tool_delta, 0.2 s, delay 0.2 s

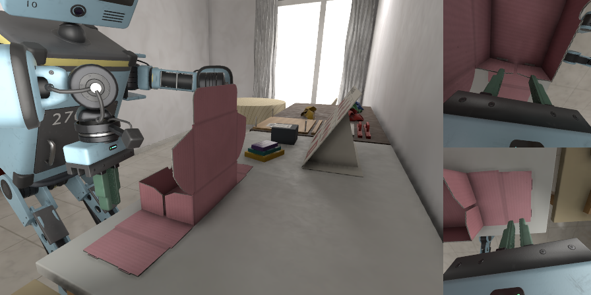R -210 231 416, 0 100 1, -30 0 -95, 11. L -27 247 726, 0 100 0, -88 0 48, 53. Base. Camera 331, 0 30 96, 100 0 0

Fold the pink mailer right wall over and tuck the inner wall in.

R515566570499500521489 L499502518498499500502 B500500500
